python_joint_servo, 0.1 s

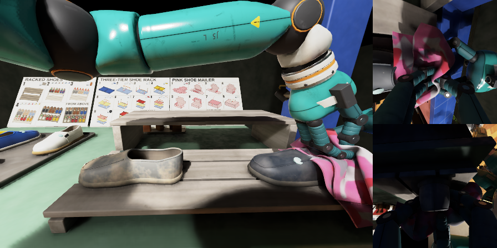R joints 90 101 -92 106 -26 53 -12, 422 -289 69, -2 74 -67, -100 -2 0, 47, tips 0 -32 145, 12 33 146, -12 32 146. L joints 105 12 -68 86 -108 60 6, 412 -280 99, 3 -59 -80, 3 -80 60, 0, tips 0 7 146, 12 -5 147, -12 -3 147. Torso joints 389. Base. Head 0 15. Camera 190 0 203, 97 0 -26, 0 -100 0
right.servo_j([1.568, 1.763, -1.599, 1.845, -0.450, 0.929, -0.215])
right.gripper.move(0.047)
right.move_thumb(0.000, -0.032, 0.145)
right.move_index(0.012, 0.033, 0.146)
right.move_middle(-0.012, 0.032, 0.146)
left.servo_j([1.826, 0.216, -1.179, 1.493, -1.880, 1.050, 0.110])
left.gripper.move(0.000)
left.move_thumb(0.000, 0.007, 0.146)
left.move_index(0.012, -0.005, 0.147)
left.move_middle(-0.012, -0.003, 0.147)
torso.move(0.389)
base.move(0.000, 0.000, 0.000)
head.move(-0.001, 0.263)

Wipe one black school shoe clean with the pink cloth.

right.servo_j([1.569, 1.763, -1.599, 1.846, -0.451, 0.927, -0.214])
right.gripper.move(0.033)
right.move_thumb(0.000, -0.008, 0.137)
right.move_index(0.012, 0.012, 0.141)
right.move_middle(-0.012, 0.012, 0.141)
left.servo_j([1.822, 0.204, -1.176, 1.478, -1.887, 1.033, 0.105])
left.move_thumb(0.000, -0.020, 0.131)
left.move_index(0.012, 0.015, 0.136)
left.move_middle(-0.012, 0.019, 0.136)
